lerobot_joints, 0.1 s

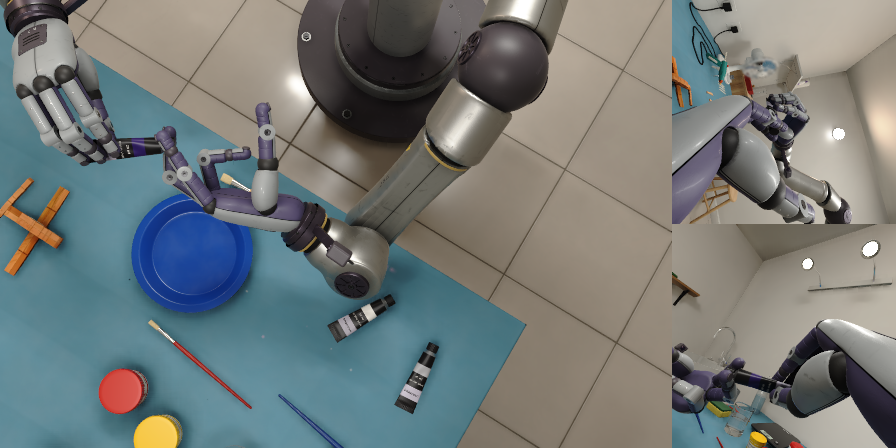R joints -3 57 84 -70 -61 35, 709 15 989, 36 79 -50, 35 38 85, 2, tips 16 38 137, 23 57 138, 6 57 137, -12 56 132. L joints 13 74 65 -95 -98 150, 618 96 979, -51 -70 51, -79 61 4, 97, tips 17 6 137, 28 -110 139, 6 -105 138, -11 -31 88. Camera 716 345 1683, -13 -10 -99, -61 79 0
{"right_j1.pos": -2.8, "right_j2.pos": 57.1, "right_j3.pos": 84.0, "right_j4.pos": -69.7, "right_j5.pos": -61.0, "right_j6.pos": 34.7, "right_grip.pos": 2, "right_thumb_x.pos": 16.2, "right_thumb_y.pos": 38.2, "right_thumb_z.pos": 137.2, "right_index_x.pos": 22.9, "right_index_y.pos": 57.0, "right_index_z.pos": 138.0, "right_middle_x.pos": 5.5, "right_middle_y.pos": 57.1, "right_middle_z.pos": 137.3, "right_ring_x.pos": -12.2, "right_ring_y.pos": 55.9, "right_ring_z.pos": 132.3, "left_j1.pos": 13.2, "left_j2.pos": 74.0, "left_j3.pos": 65.3, "left_j4.pos": -95.4, "left_j5.pos": -97.9, "left_j6.pos": 150.3, "left_grip.pos": 92, "left_thumb_x.pos": 16.5, "left_thumb_y.pos": 5.8, "left_thumb_z.pos": 137.1, "left_index_x.pos": 27.9, "left_index_y.pos": -109.7, "left_index_z.pos": 138.8, "left_middle_x.pos": 5.5, "left_middle_y.pos": -105.4, "left_middle_z.pos": 137.9, "left_ring_x.pos": -10.9, "left_ring_y.pos": -30.7, "left_ring_z.pos": 87.8}

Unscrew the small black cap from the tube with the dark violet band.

{"right_j1.pos": -3.0, "right_j2.pos": 56.8, "right_j3.pos": 84.1, "right_j4.pos": -69.5, "right_j5.pos": -60.9, "right_j6.pos": 34.6, "right_grip.pos": 0, "right_thumb_x.pos": 18.7, "right_thumb_y.pos": 62.1, "right_thumb_z.pos": 128.6, "right_index_x.pos": 21.0, "right_index_y.pos": 38.1, "right_index_z.pos": 129.1, "right_middle_x.pos": 5.5, "right_middle_y.pos": 53.6, "right_middle_z.pos": 136.0, "right_ring_x.pos": -11.3, "right_ring_y.pos": 51.6, "right_ring_z.pos": 130.0, "left_j1.pos": 12.8, "left_j2.pos": 74.0, "left_j3.pos": 67.2, "left_j4.pos": -93.0, "left_j5.pos": -98.6, "left_j6.pos": 151.1, "left_grip.pos": 91, "left_thumb_x.pos": 16.3, "left_thumb_y.pos": 5.0, "left_thumb_z.pos": 137.1, "left_index_x.pos": 28.9, "left_index_y.pos": -117.7, "left_index_z.pos": 135.8, "left_middle_x.pos": 5.5, "left_middle_y.pos": -96.5, "left_middle_z.pos": 138.6, "left_ring_x.pos": -10.9, "left_ring_y.pos": -30.7, "left_ring_z.pos": 88.0}
